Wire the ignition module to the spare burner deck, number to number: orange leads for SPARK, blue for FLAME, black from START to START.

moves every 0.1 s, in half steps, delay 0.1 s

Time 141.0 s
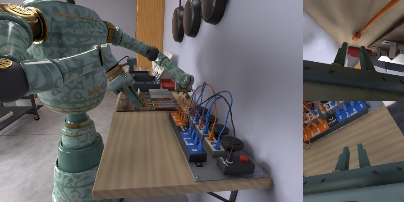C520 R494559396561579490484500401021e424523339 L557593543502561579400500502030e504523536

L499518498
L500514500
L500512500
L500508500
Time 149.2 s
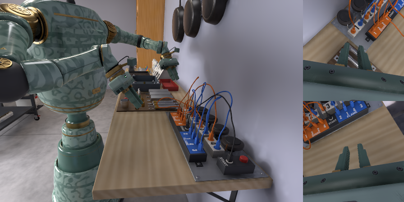C520 R494559396561579490484500401021e424523338 L537554491536579450419500441021e480504578

L474454535
L484472520
hold
L498496501
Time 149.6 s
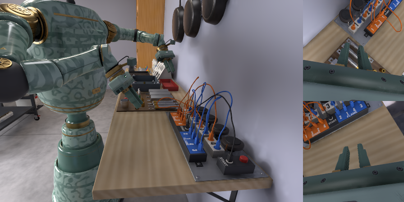C520 R494559396561579490484500401021e424523338 L533545497536579450419500442021e472494584

hold
hold
hold
hold
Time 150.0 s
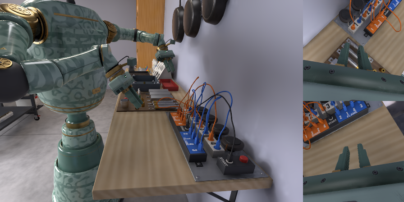C520 R494559396561579490484500401021e424523338 L533545497536579450419500442021e471494584

hold
hold
hold
hold
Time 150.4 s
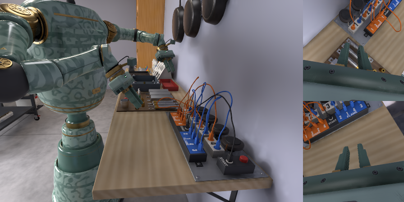C520 R494559396561579490484500401021e424523338 L533545497536579450419500442021e471494584

done
